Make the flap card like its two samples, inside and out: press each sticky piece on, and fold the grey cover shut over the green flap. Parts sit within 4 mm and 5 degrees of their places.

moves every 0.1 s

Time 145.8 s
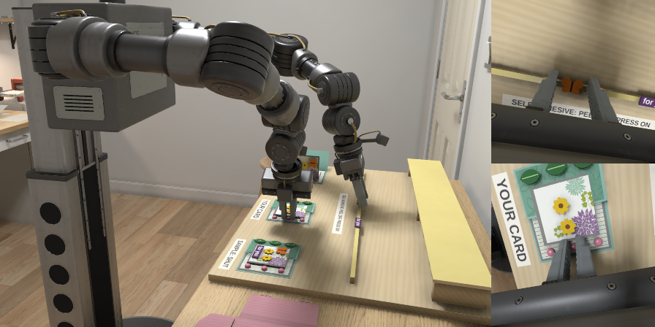C517 R525611502508594533597500476010e496513431 L575608519532595492473500404041e529520576

hold
hold
hold
hold
R500497501 L500496500
R501493503 L500489500
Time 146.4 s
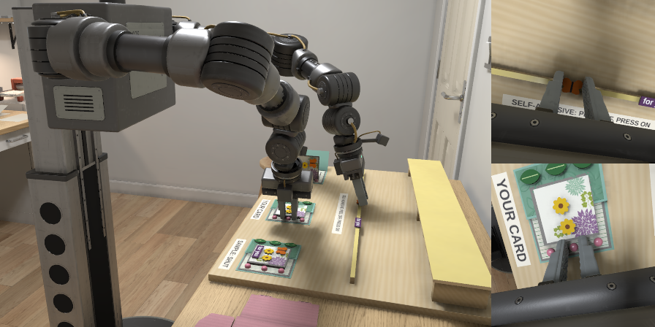C517 R525611502508594533597500476016e496513431 L575608519531595492473501404027e529520576

R501492504 L500483500
L500482500
L500487501
L500494500
hold
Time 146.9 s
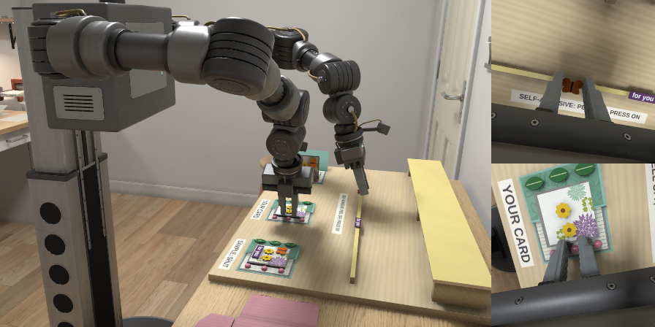C517 R526609503508594533597500476016e497512432 L575601519532595492473500404027e530516577

hold
R500499500500500500484
hold
hold
hold
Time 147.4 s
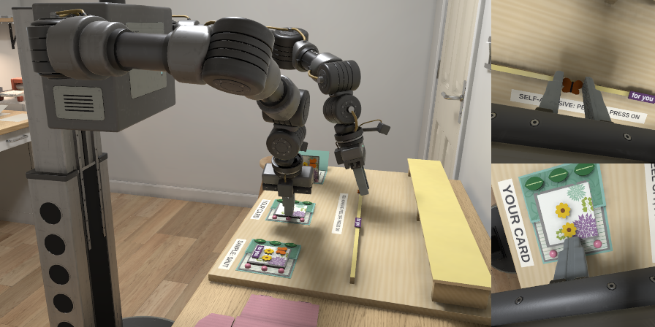C517 R526609503508594533597500476000e497512431 L575601518531595492473500404027e530516577

R500502500
R500505500
R499505500
hold
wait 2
R500500500
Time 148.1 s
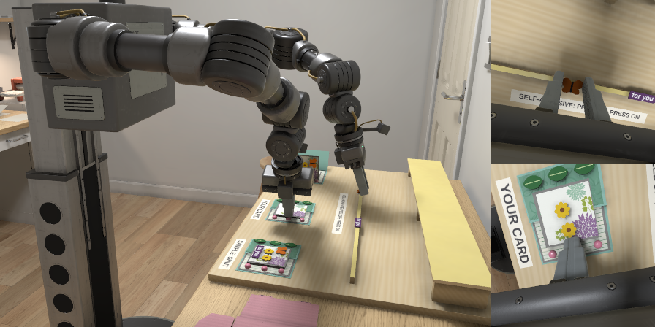C517 R526610503509594534597500476000e497512431 L575601519532595492473500404027e530516577

R500495500e501493502 Le500500501
R500490500500501500540 L498500500
R503484499500504500540 L489499503
R506482497500509500540 L478499505500499500500
R511486496499514500540 L467499507
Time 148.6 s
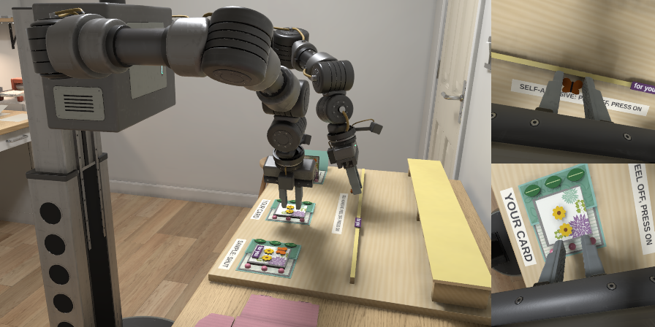C517 R527604502510594533595500470023e496508431 L571601519532594492474500404027e531516580

R514493495499518501539 L460500508500499500500
R516498495500519501500 L465499508500499501500e503498513
R517499494500520500500e501501502 L474500506500499501500e502497508
R516499494500520500500 L486500503
R516497494500520500500
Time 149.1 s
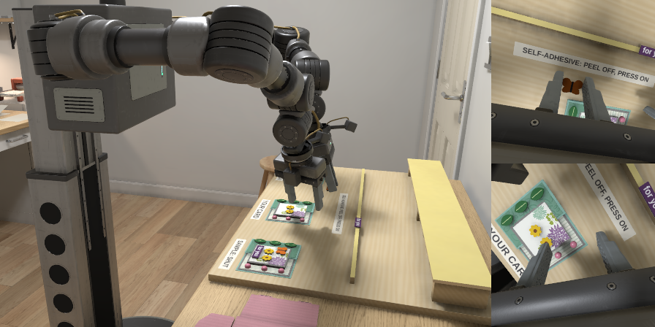C517 R536602499521594527578501437062e497507432 L556600523532595492475500403027e532515585

R515500494500520501500
R517499494499520500500 L500500500
R516500494499520500500
R516499495500520500500
R516499494500520501500
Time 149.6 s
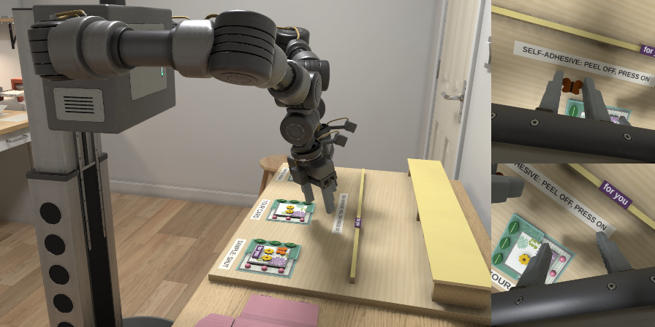C517 R543602496527594518554501416062e498509435 L556601523531595492475500403027e532515585

R516499494500520501500
R516499494499520500500
R516498494499520500500
R516498494499520500500
R516499494500520500500
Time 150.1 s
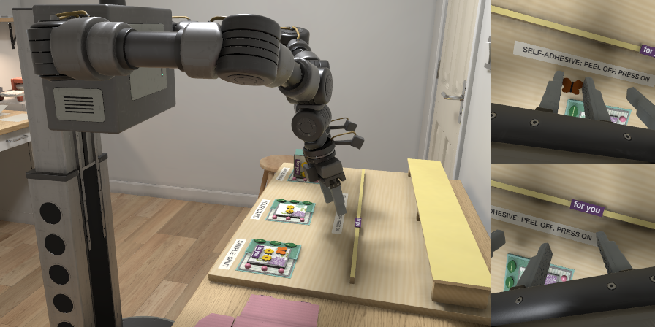C517 R553601493531595506517501401062e501510441 L556601523531595492475500403027e532515585

R516499494500520500500
R516499494500520500500
R515499494499520500500
R515499495499520500500
R513499496499516500500
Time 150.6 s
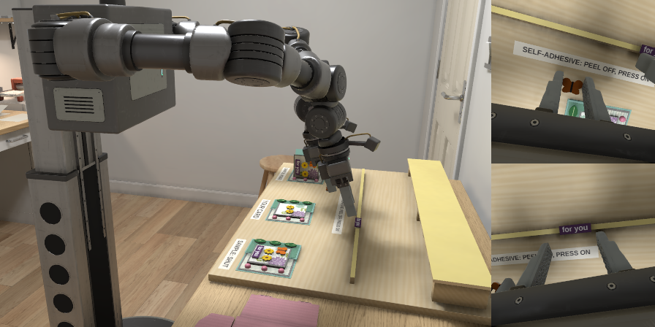C517 R561601490531595494481500402062e503512450 L556601523531595492475500403027e532515585

R510499496500512500500
R505499498500507500500
hold
R500500500
hold
hold
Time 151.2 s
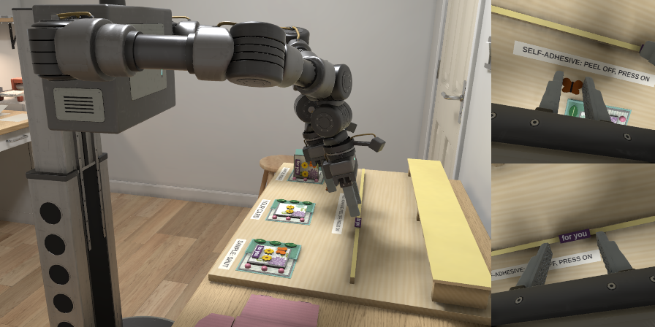C517 R563601489530595492473500404062e504512454 L556601523531595492475500403027e532515585

L486500502e500492499
L471501503e500487497
Re501497501 L459505496e498486485
R500500500 L457510486e495497474
R503505499 L468512478e494503469
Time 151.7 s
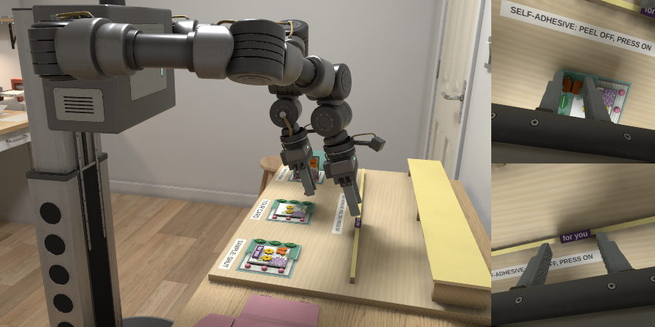C517 R563601489530595492473500404062e504511454 L539603519532595492475500403027e531511580

R504512497 L480514478e492511473
R505514497 L493513485e496510485
R505513498 L498512494
R503511500 L500509500
R501509500 L499506501
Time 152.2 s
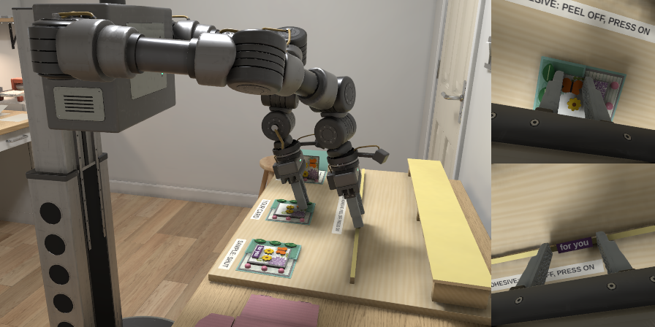C517 R565607488530595492473500404062e504516456 L536609514531595492475500403027e529516572

hold
R500502499 L500501500
hold
R500500501500500500477 L500500501500499500510
L500500501500499500504
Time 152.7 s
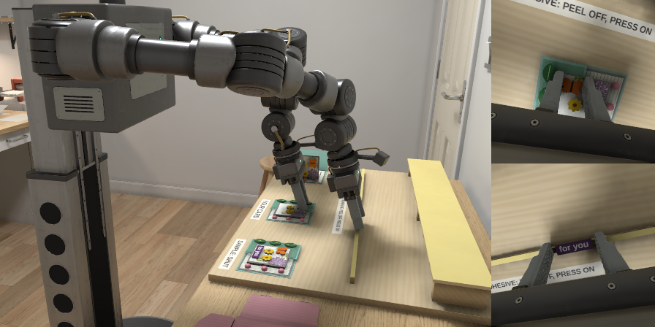C517 R565608488530595492473500404052e504517456 L536610515531595492476500403027e529516572

L500500500500500500500
hold
R500496500 L500498500
R500489500 L500495500
R499484500 L500494500
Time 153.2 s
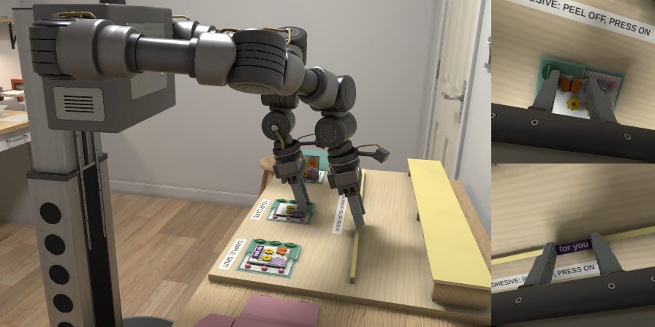C517 R565605488530595492473500404049e504515456 L537608514531595492476500403035e529516572

R499483500
R500487499 L500499500
R500493499
hold
hold
L500500500500500500468
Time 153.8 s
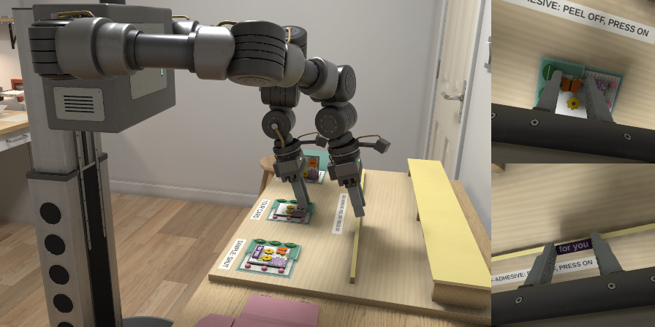C517 R565601488530595492473500404049e504512455 L537608514531595492476500403031e529515572

hold
hold
hold
hold
hold
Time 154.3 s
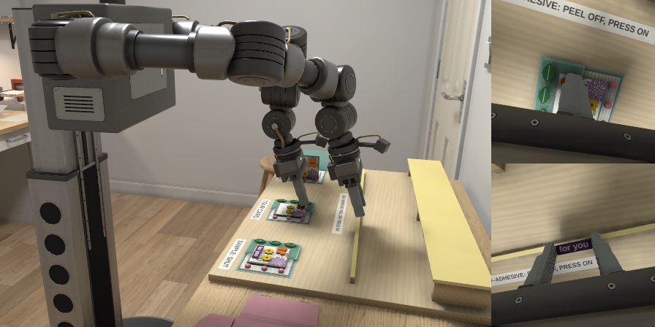C517 R565601488530595492473500404049e504512455 L537608514531595492476500403000e529515572

L499500500
L499501500
L500502500
L500502500
hold
hold
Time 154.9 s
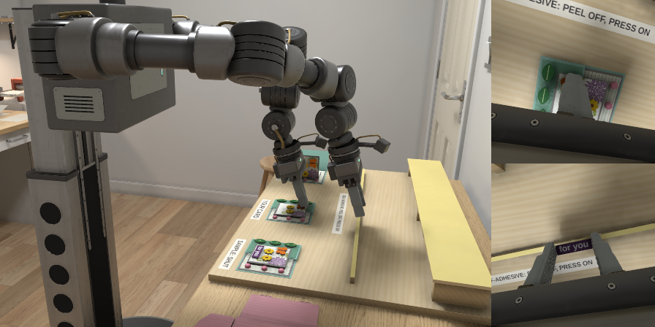C517 R565601488530595492473500404049e504512455 L536609514531595492476500403000e529516572

hold
hold
hold
L500501500
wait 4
L500501500
hold
hold
hold
L500502500
hold
hold
L500501500
L500499500
L500495500
L500489501500500500518
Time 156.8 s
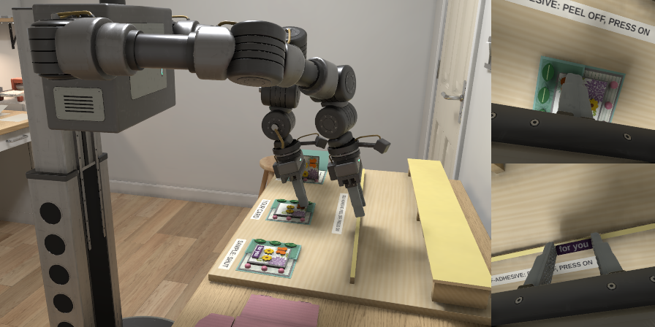C517 R565601488530595492473500404049e504512455 L537608514531595492476500403000e529516572

L501481504
R498500501e500500500 L503475509e502473508
R491500505 L506473522500500501500e504464519
R481499510500499500500 L509474536501500502500
R471498516 L510474543501500503500
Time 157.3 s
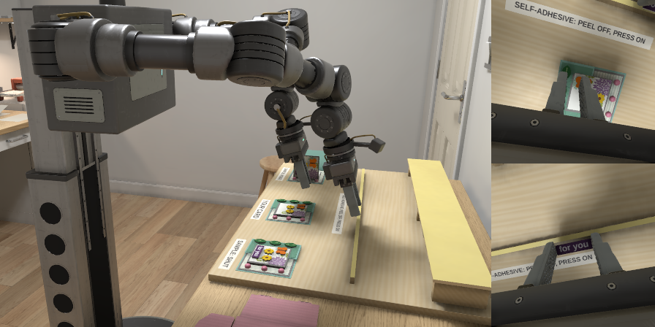C517 R561601490530595492473500404049e504512453 L539597523530595493475500403018e530503580

R465499520500498501500 L510475544501500503500
R468500517 L511476543501500503500
R476500511500499500500 L510477541501500503500
R488501505 L508480533
R496501502 L506486524
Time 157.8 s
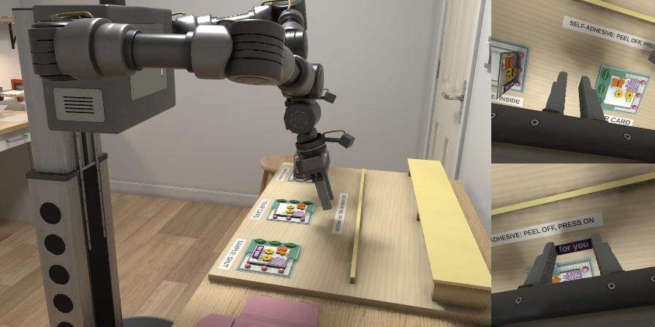C517 R548601497531595492475500403049e504511452 L543584544526596493475500403018e531494603

R500500500500500501500 L504492513500500501500
R500500500
hold
hold
hold
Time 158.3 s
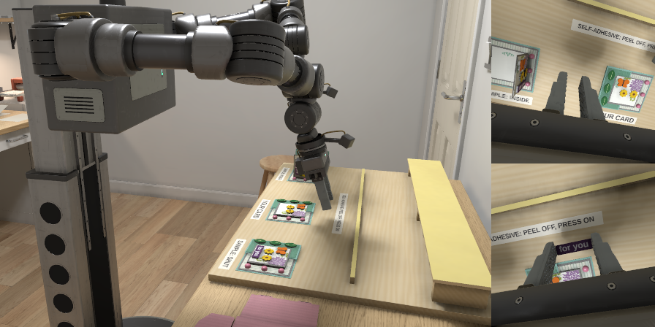C517 R548601497530595492475500403049e504511452 L545582547525597493475500403018e531492607

R491501506
R481504513e502500506
R471506521e503494514 Le500500500
R464508524e504494520
R461508527e504494525
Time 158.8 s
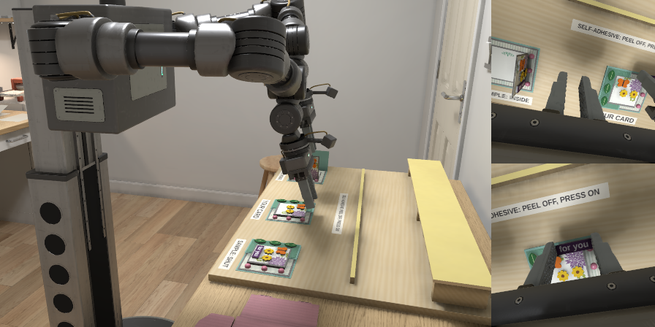C517 R537603504530595492475500403049e504510457 L545583547525597493475500403018e531492607

R462508526e504494528
R469507521e503498525
R477506515e501503516
R488508508e501506510
R496509503e500507504
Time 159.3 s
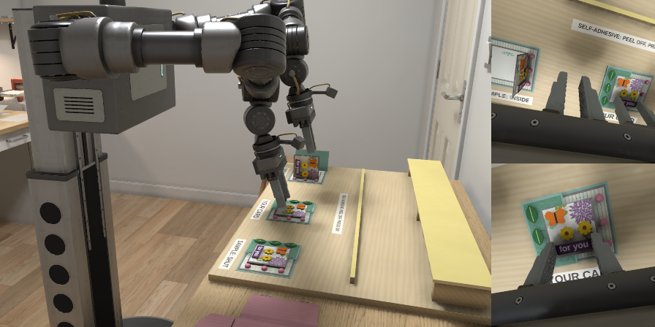C517 R523607514530595492475500403049e506510467 L545582547525597493475500403018e531492607

R499510500e501509500
R500506499e500505499
hold
R500501500500500500510
R500500500500500500505
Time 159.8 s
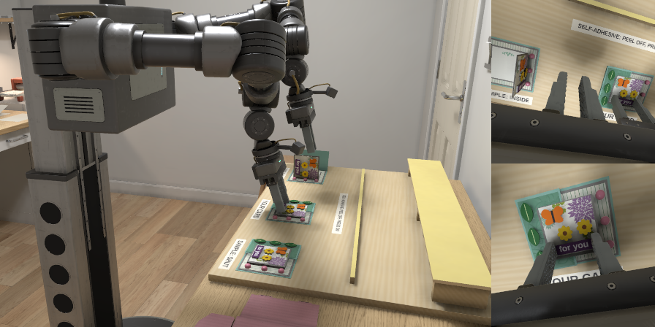C517 R523610514530595492475500403049e506512467 L544582547525597493475500403018e531492607

hold
hold
hold
R502497500
R504494499
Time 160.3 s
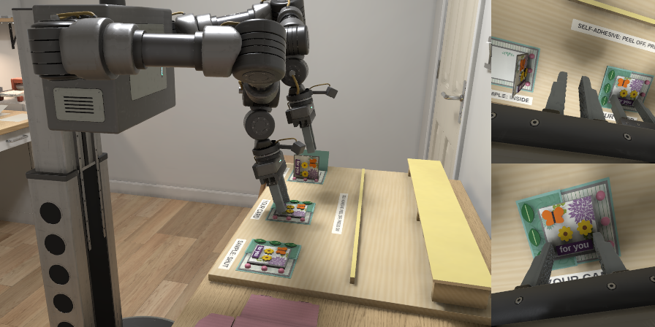C517 R524609514530595492475500403054e506512467 L544583547525597493475500403018e531492607

hold
R501498499
hold
R500500500500500500460
R500500500500500500460
R500500500500500500460
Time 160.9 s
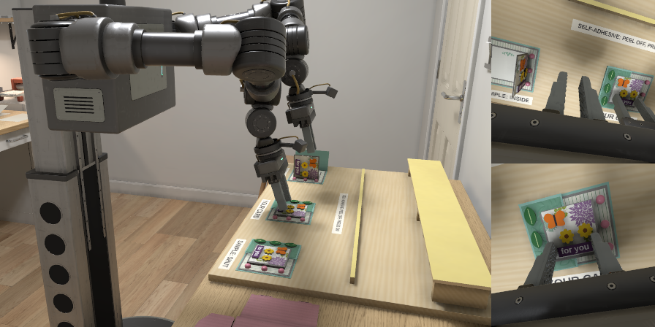C517 R524608513530595492475500403041e506511467 L545583547525597493475500403018e531492607

R500500500500500500460
R500500500500500500466
hold
hold
hold
hold
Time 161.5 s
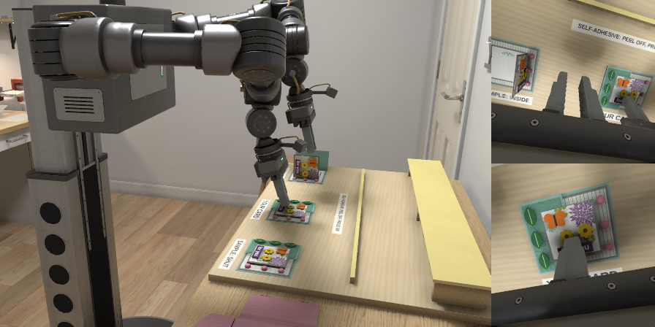C517 R525608513530595492475500403000e506511467 L545583547525597493475500403018e531492607

R499502500
hold
R500502500
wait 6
R500501500
hold
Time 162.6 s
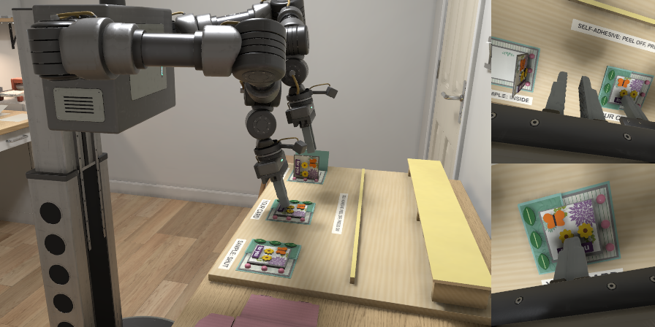C517 R524609513530595492475500403000e506512467 L544582547525597493475500403018e531492607

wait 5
R500502500
hold
hold
R500501500
R500499500
R499495500
R498490500
R490492504501500504500
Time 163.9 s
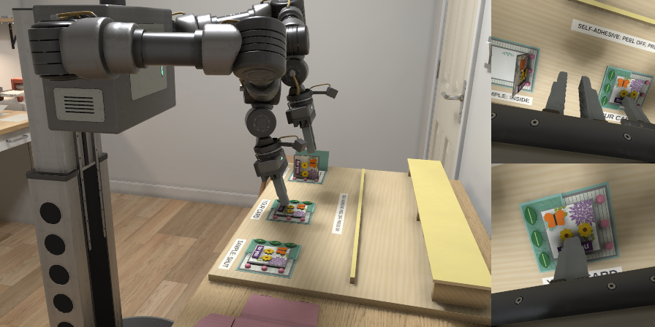C517 R524607513530595492476500403000e506510467 L545583547525597493475500403018e531492607

R481496508502500508500
R471500512503500513500
R464501514504500516500
R463503514504500516500
R468506512504500514500
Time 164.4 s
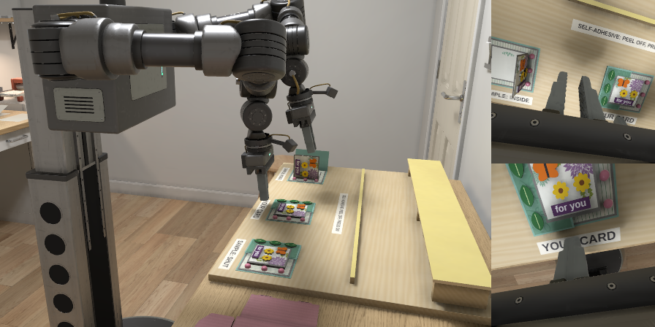C517 R510607519508600498476500403000e506512466 L545583547525597493475500403018e531492607

R479511508503500509500
R490516504
R498512501
R500505500
R500500500500500500500
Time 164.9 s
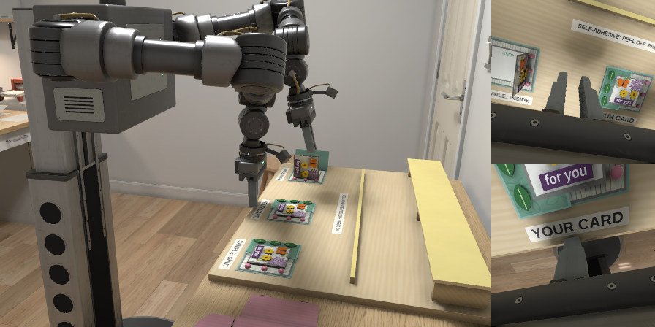C517 R504612521500600500476500403000e505517467 L545583547525597493475500403018e531492607

hold
hold
R514500497e500495498
R527500493
R534500491
R530498492500500500540
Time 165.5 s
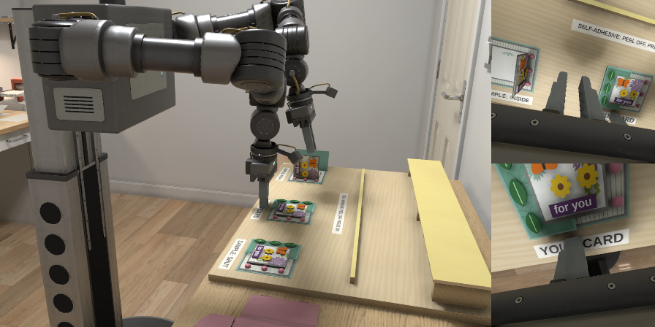C517 R513612519500600500476500403000e505516465 L545583547525597493475500403018e531492607

R518486493500500498540
R507473491499500496540
R504463483498499491540
R508457473496500486540e495453483
R510455468496500483540e492446485
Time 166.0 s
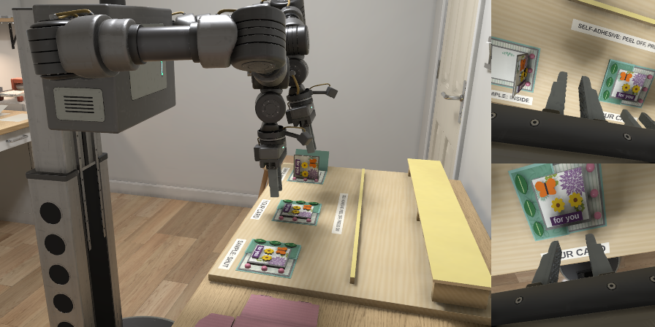C517 R518600513509600498476500403035e504503459 L545583547525597493475500403018e531493607

R510456468495500483540e490451485
R509462473496500486540e490463487
R507472481497500490539e491470492
R504485490e494481497
hold
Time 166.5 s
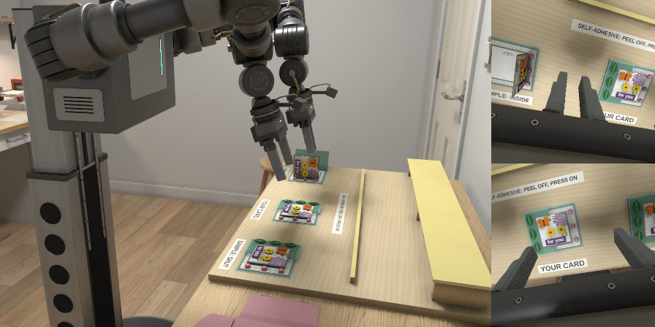C517 R523581500533594492476500403110e500484454 L544583547525597493475500403018e531493607

R500500499
hold
hold
R502508509500500500460 L502500506
R505516520500500501460 L503500512
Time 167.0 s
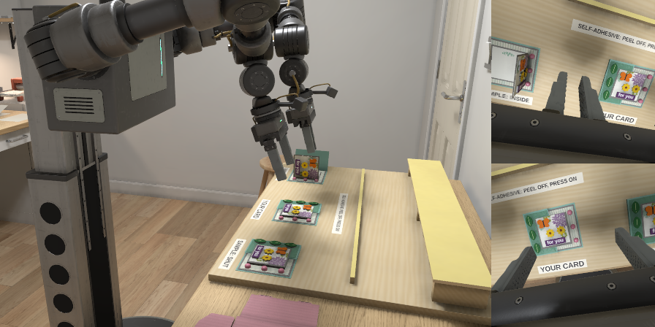C517 R523582500533594492476500403110e500485455 L545582548525597494475500403018e530493608

R507525531500500503460 L504500516
R509529537501501504460 L504500514e498497511
R509532540501501504460 L503500508
R509531538501500503460
R508525531501500502460
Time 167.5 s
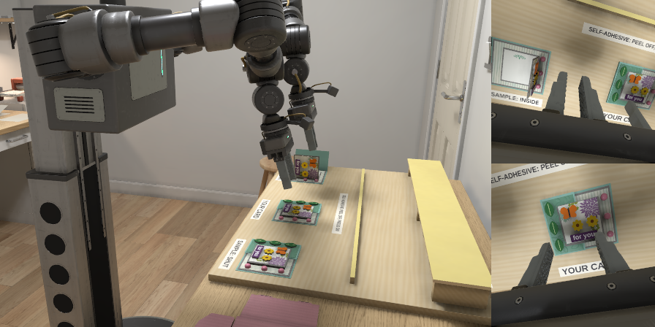C517 R528597519527596492475499403052e505498472 L546583553525597493475500403018e530492613

R506519523501500502460
R503510513501500501463
R501505505
R500507500
R500514499
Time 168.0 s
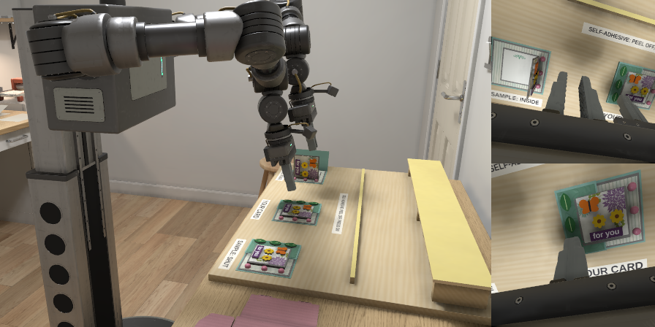C517 R529603525525597493475500403000e505504478 L546582553525597493475500403018e530492613

R500516500
R500514500
R500508500
hold
R499501500
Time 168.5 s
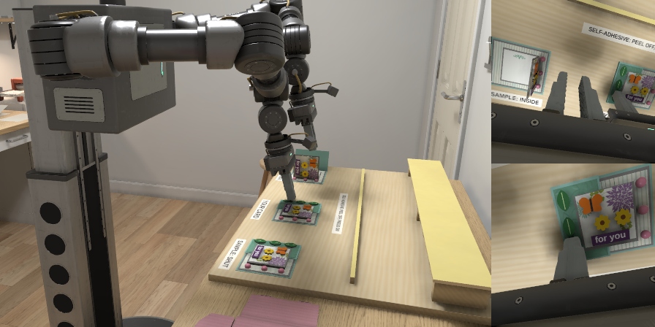C517 R529609525525597493475500403000e505509479 L546583553525597493475500403018e530492613

R499502500
R500503500
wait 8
R499501500
hold
hold
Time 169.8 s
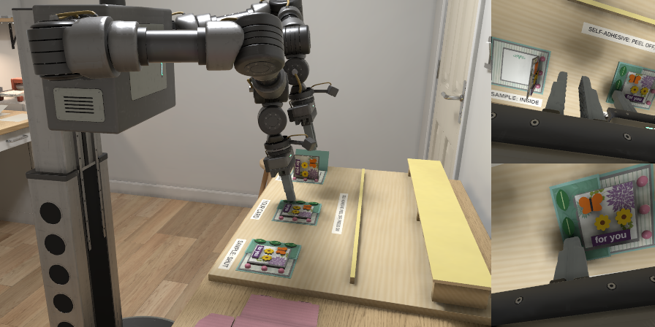C517 R529609525525597494475500403000e505509479 L546583553525597493475500403018e530492613

hold
hold
R500501500
hold
hold
R500502500
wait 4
R500501500
R500499500
R500495500e500493501
R500490498 L499500499
R502491488 L498500494
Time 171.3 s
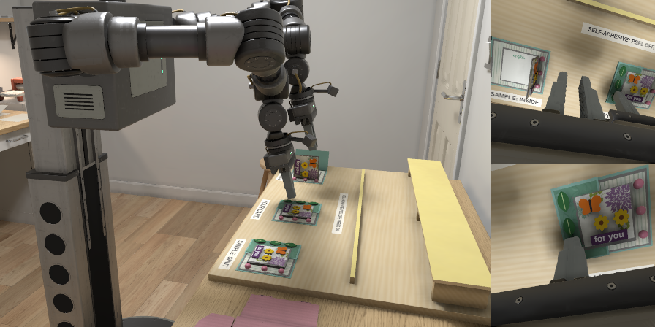C517 R529607525525597494475500403000e505507479 L546582553525597493475500403018e530491613

R503496475 L496501489
R507498462 L496499485
R507500457 L496500486
R506503466 L498500491
R503506481
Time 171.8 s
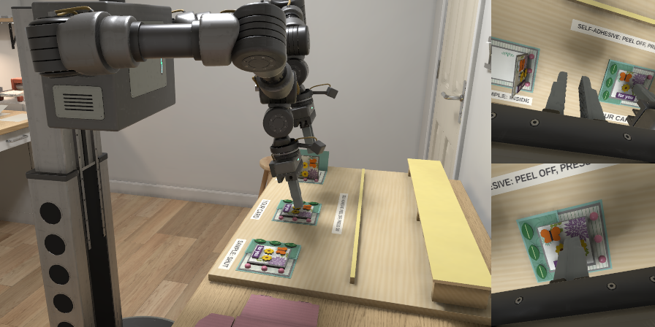C517 R532607507525597494475500403000e505505464 L545583547525597494475500403018e531492607

R501505493
hold
R500502500
hold
R500502500
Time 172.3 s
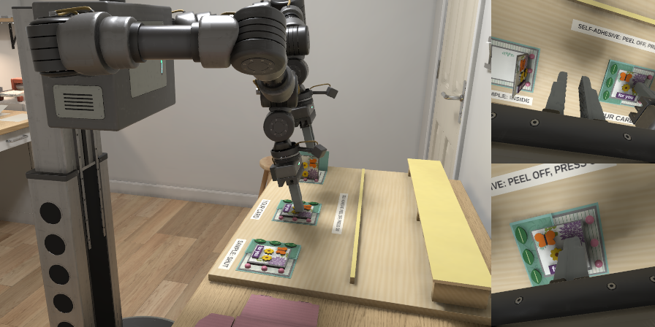C517 R533609506525597494475500403000e505507462 L545583547525597493475500403018e531492607

hold
hold
hold
hold
R499501499
hold
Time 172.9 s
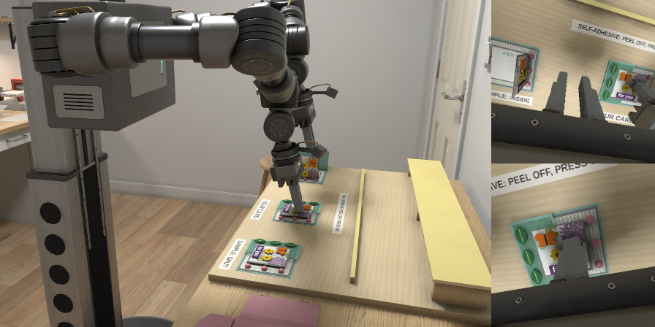C517 R533609506525597494475500403000e505507462 L545583547525597493475500403018e531492607

hold
hold
R500501500
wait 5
R500502500
hold
hold
L500500500
hold
hold
R500501500
hold
R500499500
R500495500
R500490500
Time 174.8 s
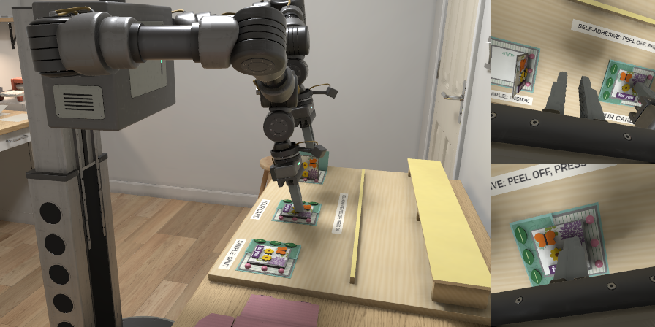C517 R533609506525597494475500403000e505507462 L545583547525597493475500403018e531492607

R500491500
hold
hold
hold
R494500508500500498500
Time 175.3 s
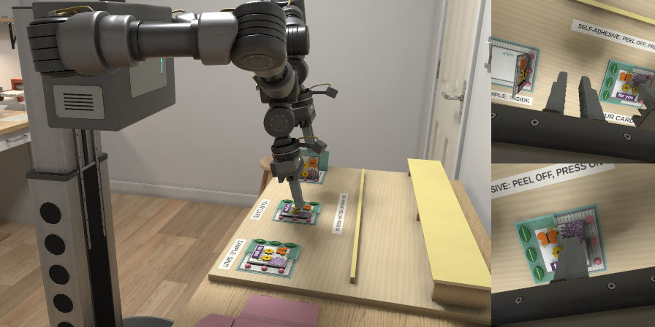C517 R533606506525597493475500403000e505505462 L545583547525597493475500403018e531492607

R488500516499500496500
R488503517499500496500
R492506512499500497500
R496506505
R498503501
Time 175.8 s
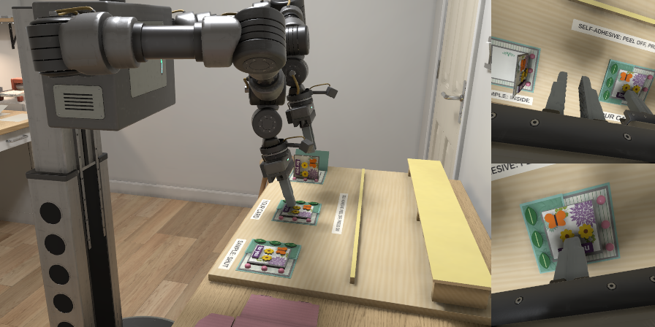C517 R528608512530595492475500403000e506507468 L545583547525597493475500403018e531492607

R499502500
R499502501
hold
R500501500
hold
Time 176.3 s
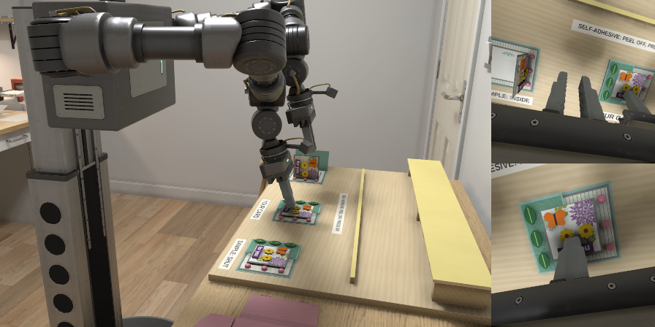C517 R528609513530595492475500403000e506508468 L545583547525597493475500403018e531492607

hold
hold
hold
hold
R500501500
hold
hold
hold
hold
R500501500
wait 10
R500499500
R500495500
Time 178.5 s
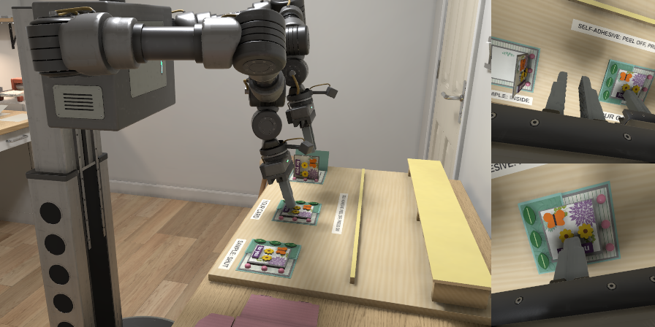C517 R528609512530595492475500403000e506508468 L545583547525597493475500403018e531492607

R502490500500500501500
R514492498501500504500
R528496495502500508500
R543500492503500512500
R550501491504500515500
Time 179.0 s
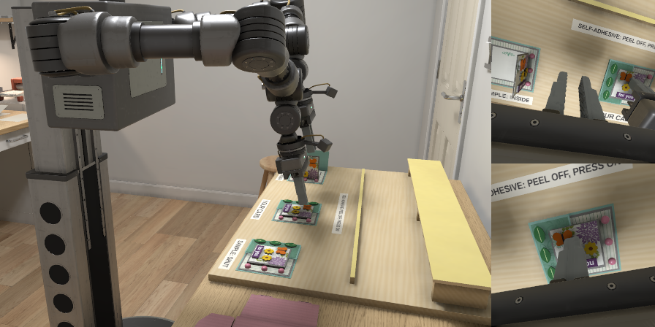C517 R538606511520598494475499403000e505506466 L544582547525597493475500403018e531492607

R549502492504500515500
R543503493504501513500e500510540
R531507495503500508500e499514539
R518512498501500503500e498522528
R507515499500500501500
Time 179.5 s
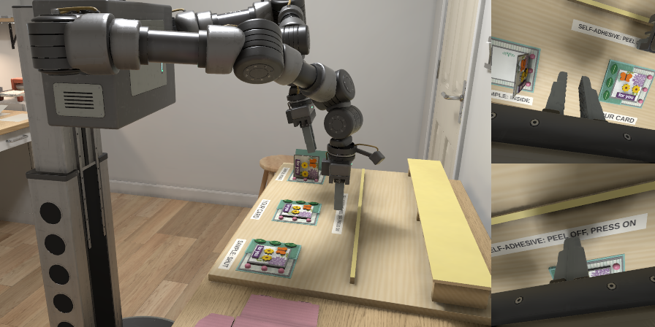C517 R557609508500600500475500403000e505514482 L545582547525597493475500403018e531491607

hold
hold
hold
R497500501
R486501503
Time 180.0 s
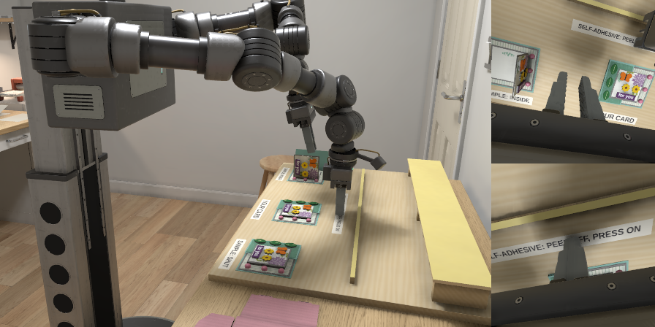C517 R557612508500600500475500403000e505517484 L545583547525597493475500403018e531492607

R475501506
R468500508
R469497508501500500540
R479488504500500500540
R487477499499500498540
